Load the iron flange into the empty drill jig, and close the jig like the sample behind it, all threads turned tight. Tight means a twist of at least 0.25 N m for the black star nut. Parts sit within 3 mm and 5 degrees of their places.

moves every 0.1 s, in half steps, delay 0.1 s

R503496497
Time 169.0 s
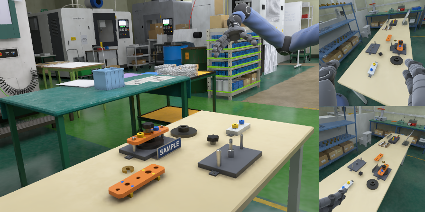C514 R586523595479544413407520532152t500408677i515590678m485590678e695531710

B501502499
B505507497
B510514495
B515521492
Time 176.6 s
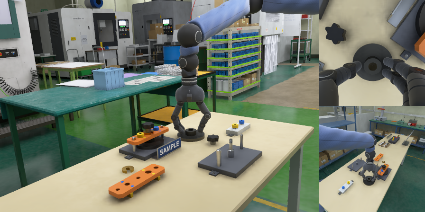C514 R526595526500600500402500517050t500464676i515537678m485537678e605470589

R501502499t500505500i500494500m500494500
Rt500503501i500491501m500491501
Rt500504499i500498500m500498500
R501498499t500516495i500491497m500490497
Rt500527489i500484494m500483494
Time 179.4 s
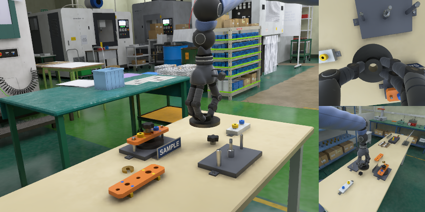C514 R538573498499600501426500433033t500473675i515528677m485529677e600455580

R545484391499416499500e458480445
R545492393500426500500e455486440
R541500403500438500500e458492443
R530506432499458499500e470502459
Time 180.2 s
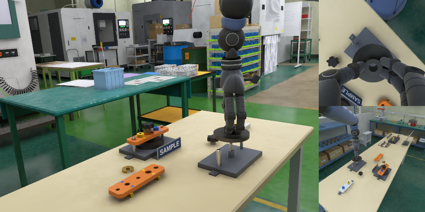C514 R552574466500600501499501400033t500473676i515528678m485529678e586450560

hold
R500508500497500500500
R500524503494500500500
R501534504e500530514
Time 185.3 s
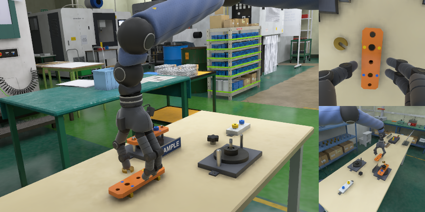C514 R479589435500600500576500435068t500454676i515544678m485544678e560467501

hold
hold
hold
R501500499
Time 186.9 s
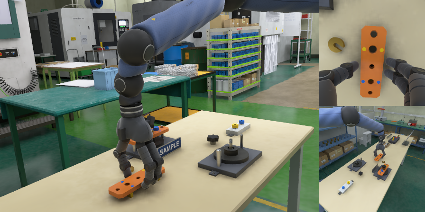C514 R479597436501600500576500435061t500458676i515541678m485541678e559472500

R501498499t500504501i500496501m500496501
Ri500496500m500495500
Rt500499500i500495500m500495500
Rt500505499i500496499m500496499
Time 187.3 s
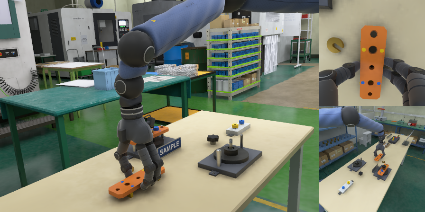C514 R479597436501600500576500435052t500461677i515535678m485535678e559473500

Rt500517495i500489497m500488497
Rt500528491i500482495m500481495
Rt500531490i500479494m500478494
Rt500530490i500478494m500477494
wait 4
R504494499
hold
hold
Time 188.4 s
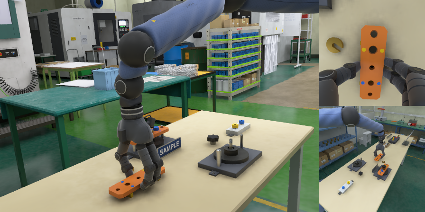C514 R479597436501600500576500435048t500464676i515535678m485535678e559473500

hold
R504480499500494500500
R510462501500484500500
R526444508500464500500
R545436516500442500500
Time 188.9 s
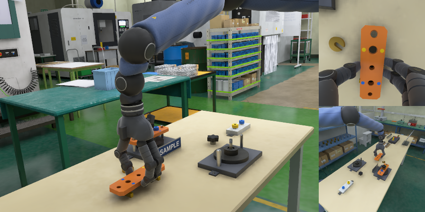C514 R480594436500600500579500439048t500464676i515535678m485535678e560470501

R561438523500422500500e523424548
R572446529499408499500e526422548
R578460529499404499500e527428546
R574468527499406499500e527438541
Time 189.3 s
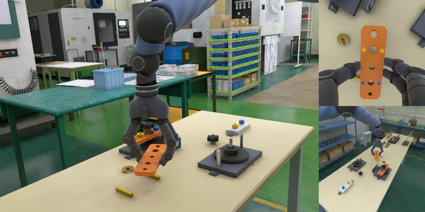C514 R492583441500600500599500488048t500464676i515535678m485535678e565454512

R571476527499406499500e525456541
R571480527501404499500e522476549
R570482529500406500500e522476546
R571486527499404499500e525470541
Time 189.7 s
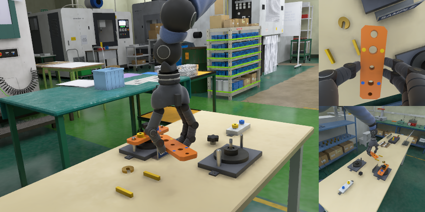C514 R507578447500600500584500554048t500464676i515535678m485535678e571442522

R571486527500404497500e523486548
R571488527501406499500
R571490527500406500500
R574492527499404499500
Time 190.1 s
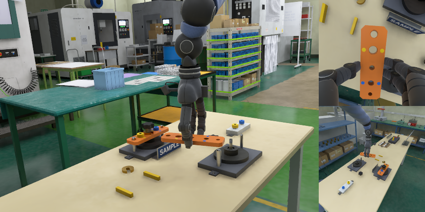C514 R521576454500600500530500595048t500464676i515535678m485535678e576437533

R580496530500404497500e522510561
R581496531501408499500e519538578
R581502534500414500500
R581506531500420500500
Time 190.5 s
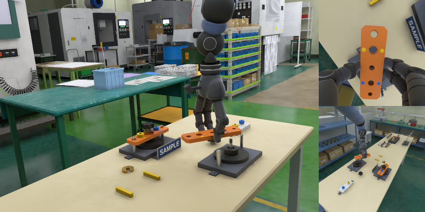C514 R535575459500600500470500595048t500464676i515535678m485535678e582436545

R567512523501438499500
R544516512500462497500
R520512505500482497500
hold
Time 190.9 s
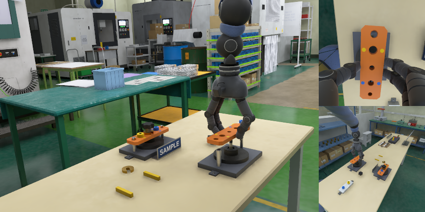C514 R550578466499600500427499568048t500464676i515535678m485535678e586436552

R503496500
hold
hold
R503498497501502501500
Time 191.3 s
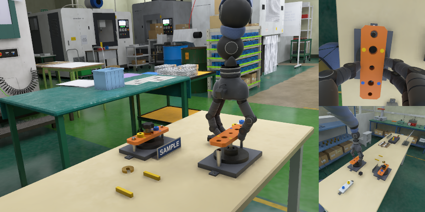C514 R551580467500600500424500565048t500464676i515535678m485535678e586437552

R503504497503502503500
R503506497
R503506497501500501500
R501506499
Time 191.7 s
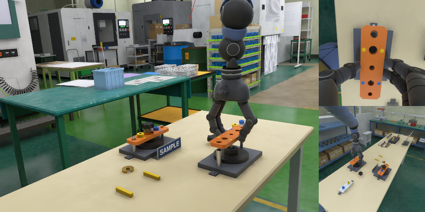C514 R552581466499600501424499565048t500464676i515535678m485535678e585437551

R501506499
R501506499
R503506497
R503506497
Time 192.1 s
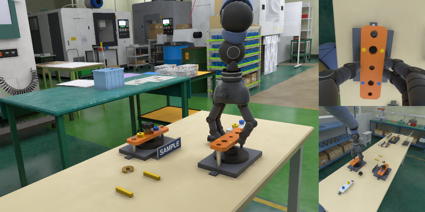C514 R551583467499600501424498565048t500464676i515535678m485535678e584439551

R503506497
R503506497
R503508497
R504508499e497506497
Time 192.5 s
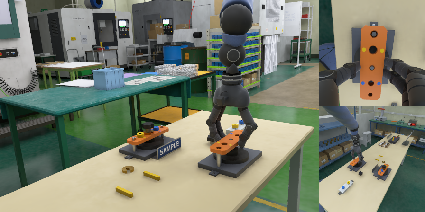C514 R551585466499600501424498565048t500465676i515535678m485535678e583440551

R503506500
R503506497
R503506497
R503506497m500476493
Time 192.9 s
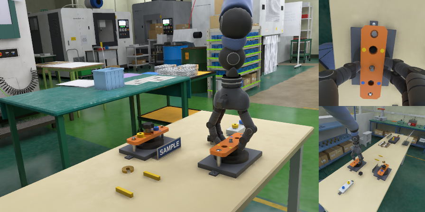C514 R551587466499600501424498565048t500465676i515535678m485535678e583441550

R504506499t500522494i500483496m500482495
Rt500507499i500494499m500494499
Rt500499500i500501500m500501500
Rt500498500i500502500m500502500
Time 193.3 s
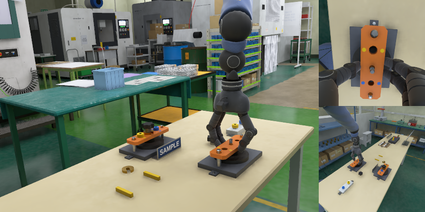C514 R551589466499600501424498565049t500464676i515535678m485535678e582442550

Rt500497500i500503500m500503500
R501498499t500496500i500503500m500503500
Rt500493500i500507500m500507500
Ri500505500m500505500
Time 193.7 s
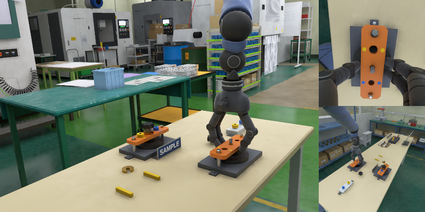C514 R552589466499600501424498565055t500461676i515539678m485539678e582442550

hold
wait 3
Rt500497501i500503501m500503500
Rt500486504i500514503m500514503
Rt500473504i500528503m500528503
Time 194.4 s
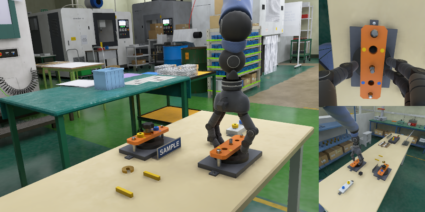C514 R552589466499600501424498565067t500455676i515544678m485544678e582442550

Rt500462501i500540500m500539500
Rt500469498i500529498m500529498
Ri500520496m500520496
Rt500490497
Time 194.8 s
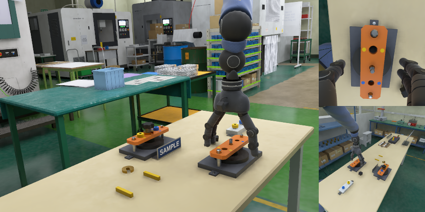C514 R552589466499600501424498565143t500417680i515582681m485581680e582442550

hold
hold
R503484497t500500499
R501466499t500505500i500496500m500496500
